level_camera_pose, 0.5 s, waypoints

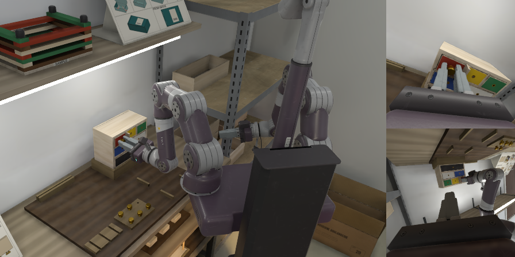R 190 831 1364, -97 26 5, -6 -1 -100, 0. L -212 855 1293, -83 0 56, 54 -26 80, 19. Base. Camera 1042, 4 51 86, 100 -8 0
R548708591403526505494499400000 L447714573417500556554474580019 B500500500

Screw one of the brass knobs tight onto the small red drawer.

L447714573417500556554474580016
